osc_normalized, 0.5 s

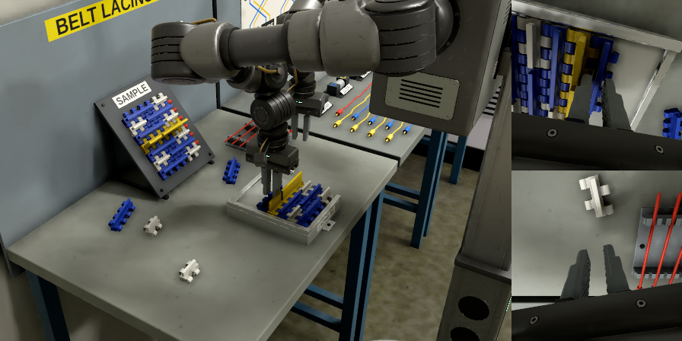R 419 -130 76, 0 0 -100, 97 22 0, 18. L 362 115 63, 0 0 -100, 100 0 0, 14. Base. Camera -181 1057 815, 44 -71 -54, -85 -53 0

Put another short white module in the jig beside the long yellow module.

[0.001, 0.297, -0.061, 0.000, 0.000, 0.000, 0.68, 0.029, 0.187, 0.368, 0.000, 0.000, 0.000, 0.75, 0.000, 0.000, 0.000]
